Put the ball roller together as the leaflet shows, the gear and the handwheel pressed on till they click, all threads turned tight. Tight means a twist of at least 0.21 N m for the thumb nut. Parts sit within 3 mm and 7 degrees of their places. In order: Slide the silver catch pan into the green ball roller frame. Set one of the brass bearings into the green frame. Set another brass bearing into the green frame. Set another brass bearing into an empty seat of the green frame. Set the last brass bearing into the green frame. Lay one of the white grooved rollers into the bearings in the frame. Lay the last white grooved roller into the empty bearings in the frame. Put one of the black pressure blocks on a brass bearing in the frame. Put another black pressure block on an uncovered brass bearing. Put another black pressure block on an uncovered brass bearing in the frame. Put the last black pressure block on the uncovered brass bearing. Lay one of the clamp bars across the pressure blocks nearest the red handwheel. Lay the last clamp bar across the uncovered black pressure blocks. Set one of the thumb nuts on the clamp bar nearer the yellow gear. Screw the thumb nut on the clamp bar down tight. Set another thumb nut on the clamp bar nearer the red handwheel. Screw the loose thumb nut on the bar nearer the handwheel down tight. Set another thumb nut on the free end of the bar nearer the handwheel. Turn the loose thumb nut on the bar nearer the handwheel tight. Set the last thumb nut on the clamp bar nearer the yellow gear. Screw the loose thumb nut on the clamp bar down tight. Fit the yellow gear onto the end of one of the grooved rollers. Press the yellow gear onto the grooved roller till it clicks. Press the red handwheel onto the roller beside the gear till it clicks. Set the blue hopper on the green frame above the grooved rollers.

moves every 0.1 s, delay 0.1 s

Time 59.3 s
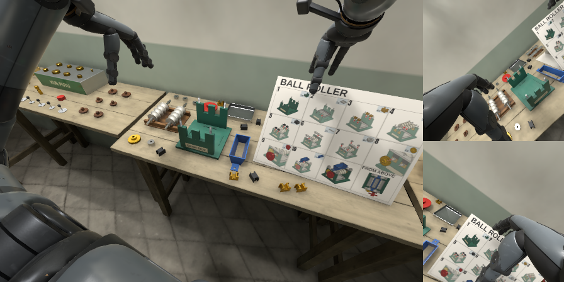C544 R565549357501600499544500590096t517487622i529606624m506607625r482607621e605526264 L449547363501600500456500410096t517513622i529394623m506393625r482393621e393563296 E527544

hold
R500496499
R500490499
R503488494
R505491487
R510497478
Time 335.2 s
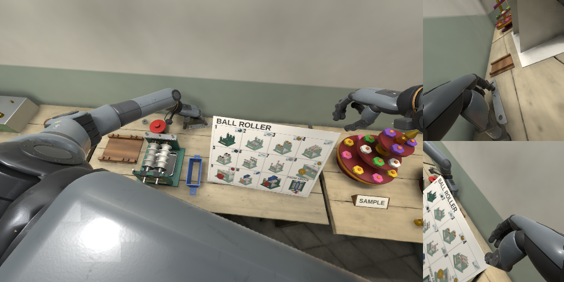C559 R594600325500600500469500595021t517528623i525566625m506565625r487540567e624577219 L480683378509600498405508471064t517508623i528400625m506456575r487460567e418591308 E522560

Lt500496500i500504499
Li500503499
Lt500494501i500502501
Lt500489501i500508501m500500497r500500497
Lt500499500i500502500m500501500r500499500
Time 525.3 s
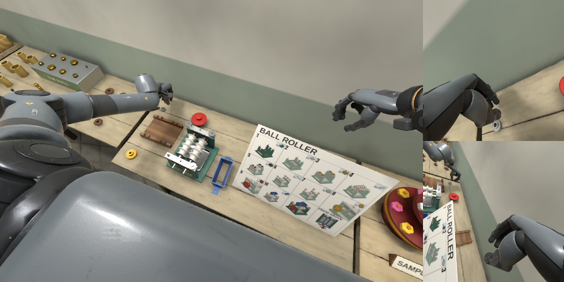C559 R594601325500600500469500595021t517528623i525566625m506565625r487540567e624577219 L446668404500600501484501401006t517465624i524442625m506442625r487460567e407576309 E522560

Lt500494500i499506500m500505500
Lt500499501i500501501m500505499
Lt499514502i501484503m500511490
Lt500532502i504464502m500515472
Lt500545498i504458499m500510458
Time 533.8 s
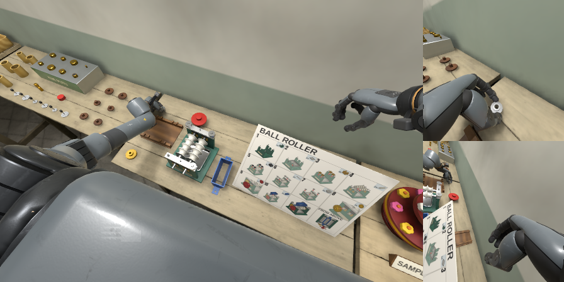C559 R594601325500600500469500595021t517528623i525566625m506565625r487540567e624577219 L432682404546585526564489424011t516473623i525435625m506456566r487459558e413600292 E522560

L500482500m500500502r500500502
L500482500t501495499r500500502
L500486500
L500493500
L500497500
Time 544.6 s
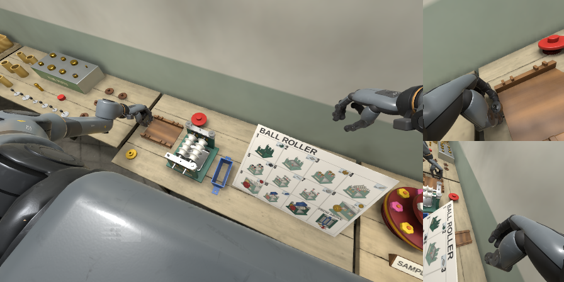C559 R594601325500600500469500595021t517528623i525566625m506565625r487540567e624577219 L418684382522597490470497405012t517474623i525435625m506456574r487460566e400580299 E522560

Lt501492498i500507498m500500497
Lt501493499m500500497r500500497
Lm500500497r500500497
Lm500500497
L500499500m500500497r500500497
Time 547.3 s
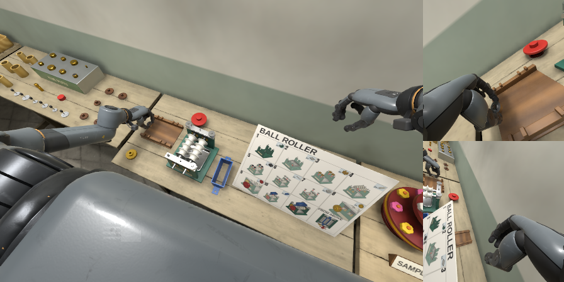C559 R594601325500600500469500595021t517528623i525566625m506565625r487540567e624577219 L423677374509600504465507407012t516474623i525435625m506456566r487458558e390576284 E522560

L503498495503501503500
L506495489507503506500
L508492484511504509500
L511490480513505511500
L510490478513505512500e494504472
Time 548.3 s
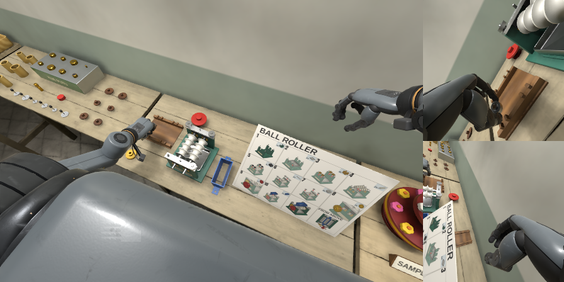C559 R594600325500600500469500595021t517528623i525566625m506565625r487540567e624577219 L428670355478587543446526420012t516474623i525435625m506456566r487458558e389584253 E522560

L496502470514505512500
L497502471513505512500
L498504473513505512500
L499505474514505512500
L500505477514505512500
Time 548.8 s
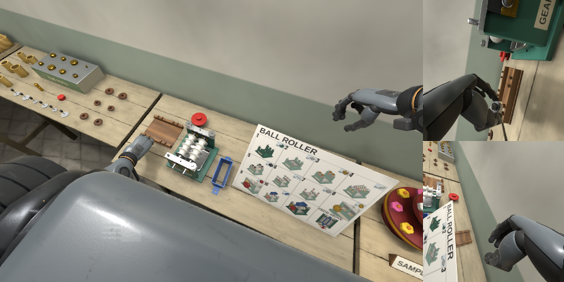C559 R594601325500600500469500595021t517528623i525566625m506565625r487540567e624577219 L426671339464564568431531435012t516474623i525435625m506456566r487458558e390584242 E522560

L501506481513505512500
L501507484513505512500
L501508486513505512500
L502509488513505512500
L502510489513505512500
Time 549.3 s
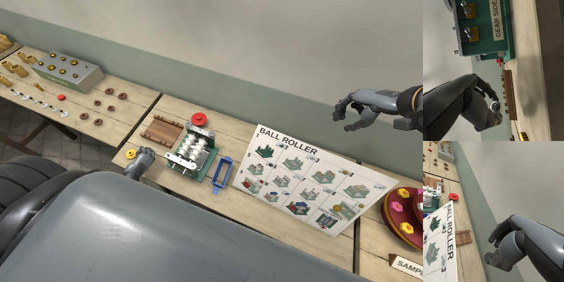C559 R594600325500600500469500595021t517528623i525566625m506565625r487540567e624577219 L427674332460535585418528450012t516474623i525435625m506456566r487458558e393589240 E522560

L501510489513504511500
L501511489513504511500
L501513492509503508500
L501514496505502504500
L501510498502501502500
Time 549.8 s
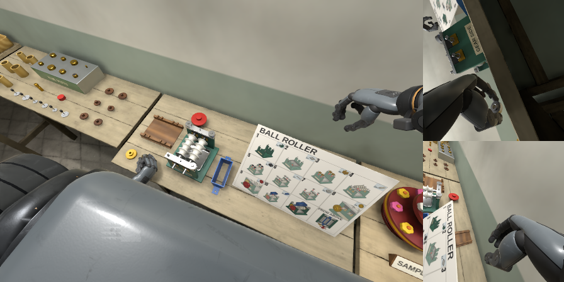C559 R594600325500600500469500595021t517528623i525566625m506565625r487540567e624577219 L428680328461515591412523459012t516474623i525435625m506456566r487458558e400598243 E522560

L500504500
hold
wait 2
L500501500
L500503500
L500504500
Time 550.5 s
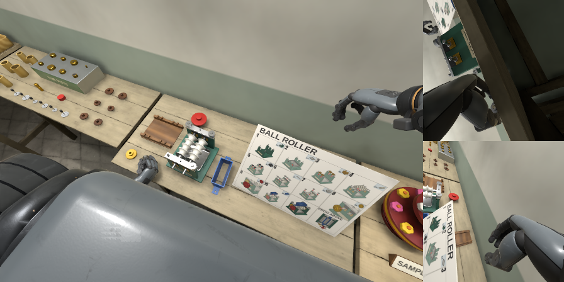C559 R594600325500600500469500595021t517528623i525566625m506565625r487540567e624577219 L428681328461514591411522459012t516474623i525435625m506456566r487458558e401599243 E522560

L500503500
L500503500
L500504500
L500504500
L500503500
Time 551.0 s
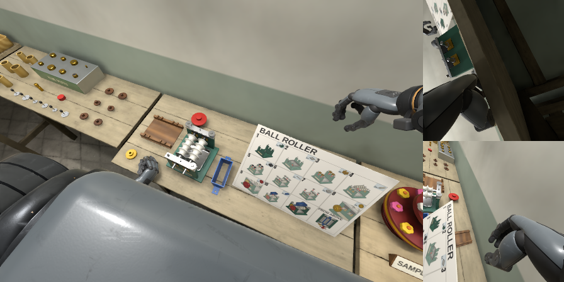C559 R594600325500600500469500595021t517528623i525566625m506565625r487540567e624577219 L428683328461514591412522459012t516474623i525435625m506456566r487458558e402600244 E522560

L500503500
L500503499t502494499i500506499
L500499500t502493499
L500499500i499507498
hold
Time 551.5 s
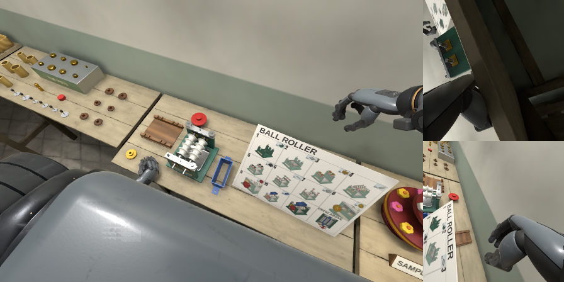C559 R594601325500600500469500595021t517528623i525566625m506565625r487540567e624577219 L428684328462515591411522459012t517474624i525435625m506456566r487458558e402600245 E522560

hold
hold
hold
Lt501495499i499505499
Lt501498500i500502500
Lt500501500i500499500
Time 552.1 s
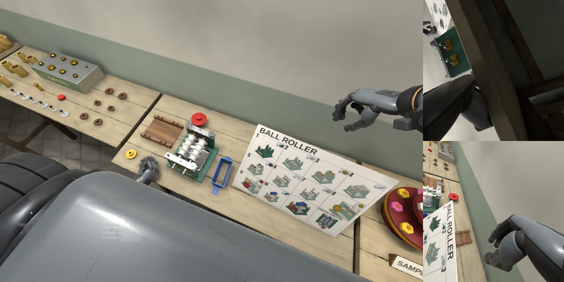C559 R594600325500600500469500595021t517528623i525566625m506565625r487540567e624577219 L428684328461514591412522459012t517474624i525435625m506456566r487458558e402600245 E522560

Lt500502500i500499500
Lt500502500i500498500
Lt500502500i500498500
Lt500506500i500494500m500500501r500500501
Lt500509500i501492500m500500505r500501504
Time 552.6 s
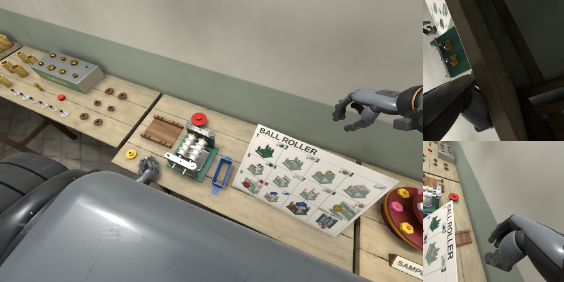C559 R594601325500600500469500595021t517528623i525566625m506565625r487540567e624577219 L428684328461514591412522459016t517477624i525433625m506456566r487458558e402600245 E522560

Lt501509500m500500506r500502506
Lm500500506r500502506
Lm500500505r500501504
Lt500502499r500500503
Lt500500499
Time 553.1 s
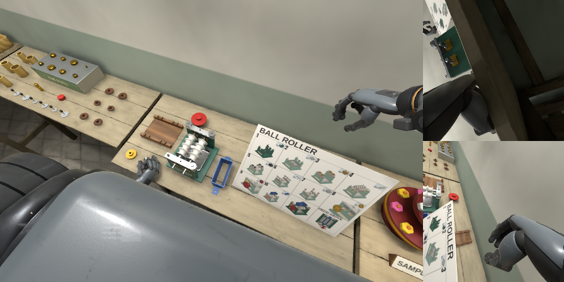C559 R594601325500600500469500595021t517528623i525566625m506565625r487540567e624577219 L428684328461514591412522459029t517486623i526425625m506456574r487460566e402600245 E522560

hold
Lt500499500
Lt500499500
Lt500498501
hold
L500498499496502500500t500498501
L500495499491504499500
L499494501488504496500t500498500
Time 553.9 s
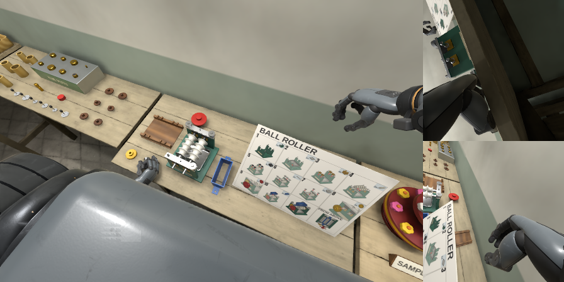C559 R594601325500600500469500595021t517528623i525566625m506565625r487540567e624577219 L428683327465523591410520460026t517483624i526425625m506456575r487460567e398597244 E522560

L499495501485503494500
L500496502484501494500
L500497502483500494500
L499497502483500493500
L499497502483501493500
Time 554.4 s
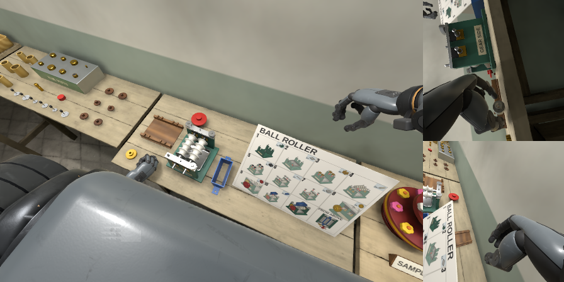C559 R594600325500600500469500595021t517528623i525566625m506565625r487540567e624577219 L427682328471555579412518455025t517482624i526425625m506456575r487460567e389584247 E522560

L499498503483501494500
L499499503483500494500
L499498503483500493500
L500498502483500493500
L500498503484500494500
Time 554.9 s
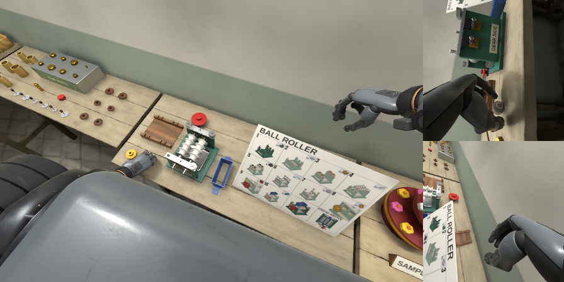C559 R594600325500600500469500595021t517528623i525566625m506565625r487540567e624577219 L427682328479578559414515451025t517482624i526425625m506456575r487460567e383572258 E522560

L499498504484501493500
L499499503483501493500
L499500503483500494500
L499500502486500495500
L499499501489500496500
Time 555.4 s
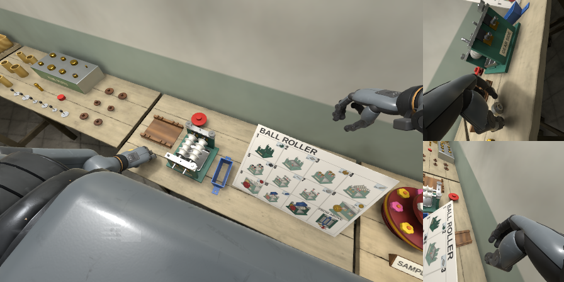C559 R594601325500600500469500595021t517528623i525566625m506565625r487540567e624577219 L427682329490593534415510448025t517482624i526425625m506456575r487460567e383561275 E522560

L502500500491501496500e507486528
L500500501492500497500e511484535
L497499503494499498500e513484535
L496499502496499499500
hold
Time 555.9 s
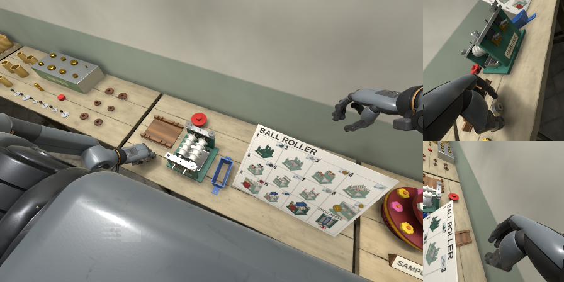C560 R594601325500600500469500595021t517528623i525566625m506565625r487540567e624577218 L427682330495597523416508446025t517482624i526425625m506456575r487460567e387554290 E522560

hold
hold
hold
hold
hold
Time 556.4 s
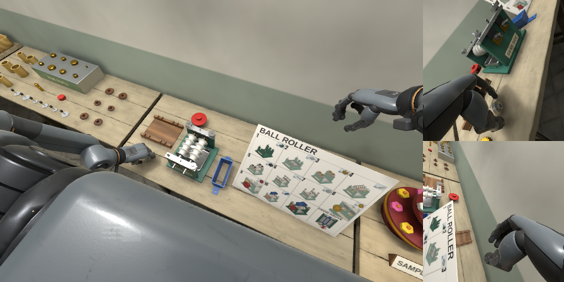C559 R594601325500600500469500595021t517528623i525566625m506565625r487540567e624577219 L427682329494597522416507446025t517482624i526425625m506456575r487460567e387554290 E522560

L501501500501503501500
L502502499502505501500t500497500i500504500
L501502499502503501500t500495500i499506500
Lt500495500i499506500
Lt500495500i499506500
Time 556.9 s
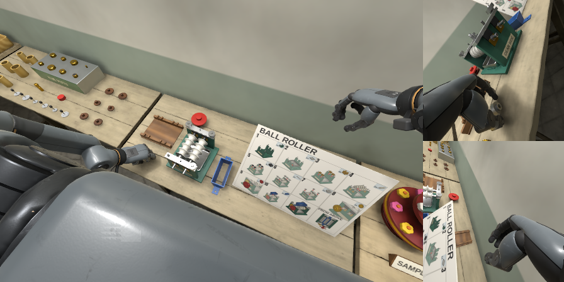C559 R594601325500600500469500595021t517528623i525566625m506565625r487540567e624577219 L427683329494597525414507450018t517478624i526431625m506456575r487460567e387555291 E522560

Lt500495500i499507500
Lt500495500i499507500
Lt500495500i499507500
Lt501497499i500504498
Lt501493498i499508497m500500497r500500497
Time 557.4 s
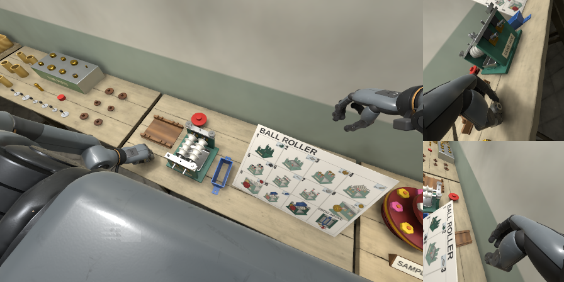C559 R594601325500600500469500595021t517528623i525566625m506565625r487540567e624577219 L427683329494597525414507450013t516475624i525436625m506456574r487460567e387555291 E522560

L500500500
Lt501491498i499508498m500500497r500500497
Lm500500497r500500497
hold
Lm500500497r500500497
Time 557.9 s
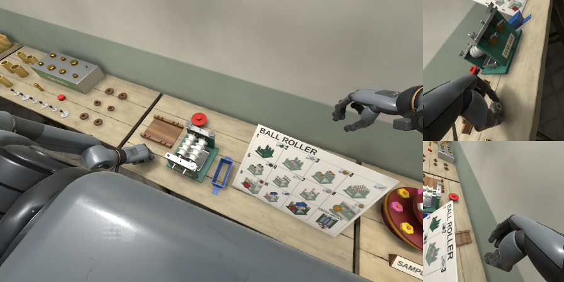C559 R594601325500600500469500595021t517528623i525566625m506565625r487540567e624577219 L427683329494597525414507450012t516474623i525437625m506456570r487460562e387555291 E522560

hold
Lm500500497r500499497
L501498499503500501500
L501496499507500503500
L501495498512500504500t502492499m500499498r500499499e496503491
L501496497516500505500e496509489
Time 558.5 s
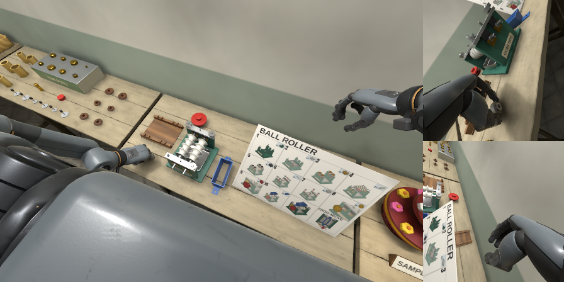C559 R594601325500600500469500595021t517528623i525566625m506565625r487540567e624577219 L428681329491594534413509451012t516474624i525437625m506456566r487459558e386555288 E522560

L500499497518500507500e496512488
L500500497518500507500
L501501497518500507500
L501502497518500507500
L501501497518500507500
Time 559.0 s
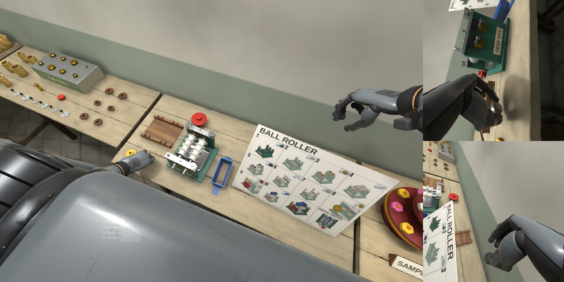C559 R594600325500600500469500595021t517528623i525566625m506565625r487540567e624577219 L428681329478573564412513455012t516474624i525437625m506455565r487458558e385564282 E522560

L501501497518500507500
L501502497518500506500
L501503497517500506500
L501503498517500507500
L501503498518500507500
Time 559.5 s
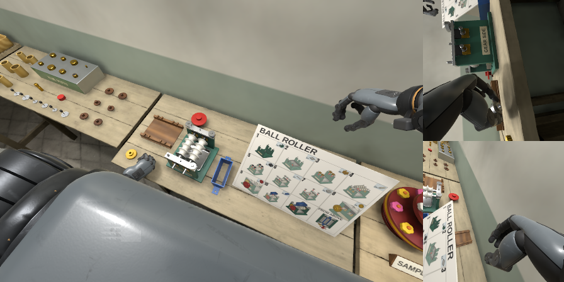C559 R594600325500600500469500595021t517528623i525566625m506565625r487540567e624577219 L428681328471545584410516460012t516474624i525437625m506455565r487458558e388578275 E522560

L501504498517499506500
L501504498516500506500
L501503499514500505500
L501503499510500504500
hold
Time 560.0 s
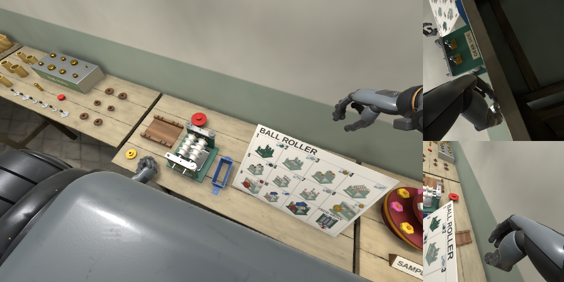C559 R594600325500600500469500595021t517528623i525566625m506565625r487540567e624577219 L428682328468520593408516464012t516474624i525437625m506455565r487458558e394590271 E522560

hold
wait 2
L500501500
L500502500
L500503500
L500503500
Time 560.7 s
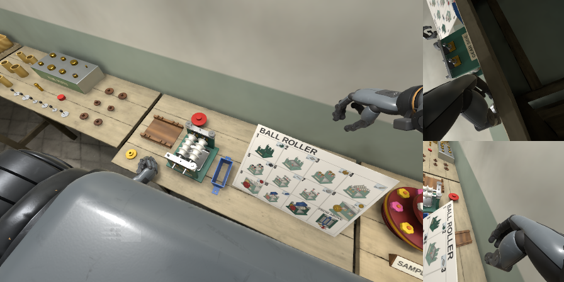C559 R594600325500600500469500595021t517528623i525566625m506565625r487540567e624577219 L428683328467520592408516464012t516474624i525437625m506455565r487458558e394591271 E522560

L500503500
L500503500
L500503500
L500503500
L500503500
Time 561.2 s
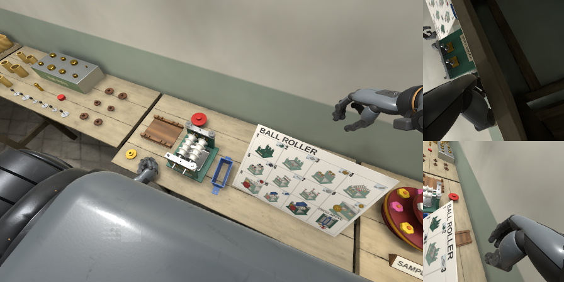C559 R594600325500600500469500595021t517528623i525566625m506565625r487540567e624577219 L428685328467520592408516464012t516474624i525437625m506455565r487458558e395593271 E522560

L500502499
L500499500t503492498
hold
hold
hold
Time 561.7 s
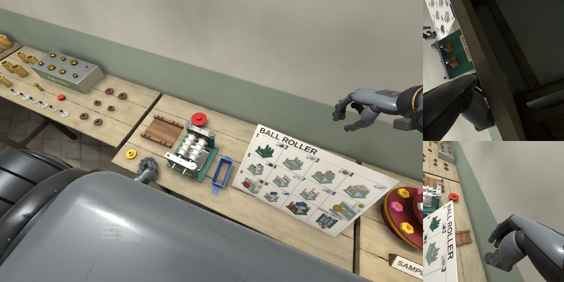C559 R594600325500600500469500595021t517528623i525566625m506565625r487540567e624577219 L428685328467520592408516464012t517474624i525436625m506455565r487458558e395593271 E522560

hold
hold
Lt501495499i499506498
L500501500501500500500t500499500i500501500
Lt500501500i500499500
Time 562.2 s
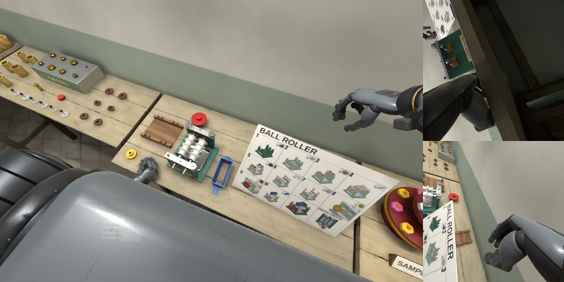C559 R594600325500600500469500595021t517528623i525566625m506565625r487540567e624577219 L428685328467520592408516464013t517475624i525436625m506455565r487458558e395593271 E522560

Lt500501500i500498500
L500500500t500502500i500498500
Lt500502500i500497500
Lt501506500i501492500m500501502r500501502
Lt501509500i501490500m500501505r500501505
